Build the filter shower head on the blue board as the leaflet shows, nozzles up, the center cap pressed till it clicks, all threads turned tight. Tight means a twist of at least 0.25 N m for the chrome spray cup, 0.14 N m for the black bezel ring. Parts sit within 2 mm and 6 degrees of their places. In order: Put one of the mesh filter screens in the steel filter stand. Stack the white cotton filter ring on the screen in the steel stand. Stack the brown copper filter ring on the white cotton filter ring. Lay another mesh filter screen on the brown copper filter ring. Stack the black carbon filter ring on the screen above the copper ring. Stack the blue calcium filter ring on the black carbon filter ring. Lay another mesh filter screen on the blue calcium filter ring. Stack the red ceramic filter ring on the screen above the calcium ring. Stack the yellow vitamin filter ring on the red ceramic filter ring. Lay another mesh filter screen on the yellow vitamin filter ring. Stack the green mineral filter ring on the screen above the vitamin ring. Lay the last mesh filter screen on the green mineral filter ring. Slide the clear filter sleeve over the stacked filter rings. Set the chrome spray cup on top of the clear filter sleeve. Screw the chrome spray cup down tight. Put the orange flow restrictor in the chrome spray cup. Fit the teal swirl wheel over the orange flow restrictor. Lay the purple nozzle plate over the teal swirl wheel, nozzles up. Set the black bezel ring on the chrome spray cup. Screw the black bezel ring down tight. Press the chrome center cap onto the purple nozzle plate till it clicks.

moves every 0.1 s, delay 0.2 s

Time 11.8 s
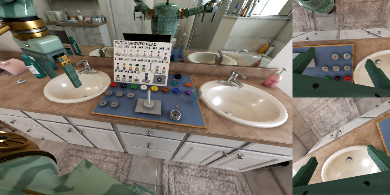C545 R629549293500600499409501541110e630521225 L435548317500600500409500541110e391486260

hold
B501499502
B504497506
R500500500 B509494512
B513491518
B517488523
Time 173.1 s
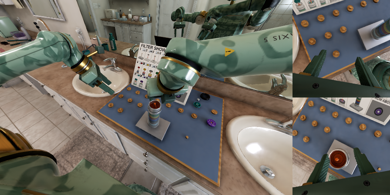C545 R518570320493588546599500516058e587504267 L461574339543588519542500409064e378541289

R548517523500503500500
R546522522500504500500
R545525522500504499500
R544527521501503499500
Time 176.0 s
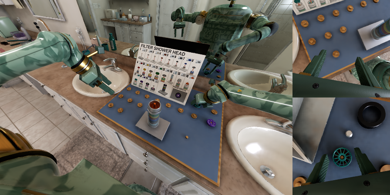C545 R581617352501588547600500499038e607541264 L461574339543588519542500409064e378541289

R499498500
R498490499
R495479498
R483470492501499501500
R471467486500497501500
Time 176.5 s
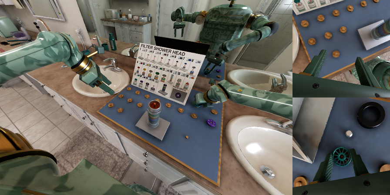C545 R580614352501588547600499499038e607538264 L461574339543588519542500409064e378541289

R464468482500497500500
R461469480499497500500
R460470480499497500500e492472501
R460470480499497500500e490474502
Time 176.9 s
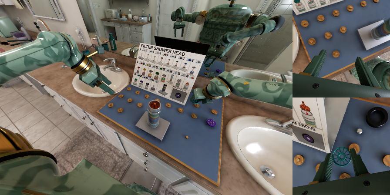C545 R568601346499588548600500503038e607528262 L461574339543588519542500409064e378541289

R459470480500497500500e490476501
R460470480500497500500
R460470480500497500500
R459470480499497500500
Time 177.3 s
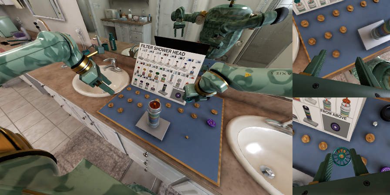C545 R552589338497588547600500507038e603518263 L461574339543588519542500409064e378541289

R458471480499496500500
R457473479500496500500
R456478479500497501500
R455483478500497501500
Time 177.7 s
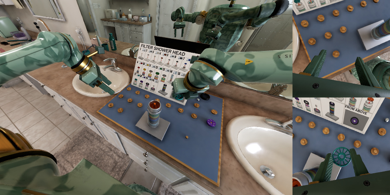C545 R535576329495588547599499512038e595509265 L461574339543588519542500409064e378541289

R457491479500497500500
R463498482500497500500
R473504487
R484506492
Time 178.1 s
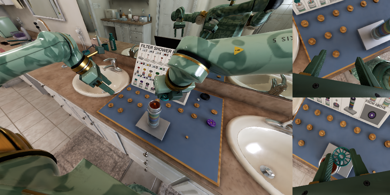C545 R517571320493588547599500516038e585505268 L461574339543588519542500409064e378541289

R492505496
hold
R500500499
hold
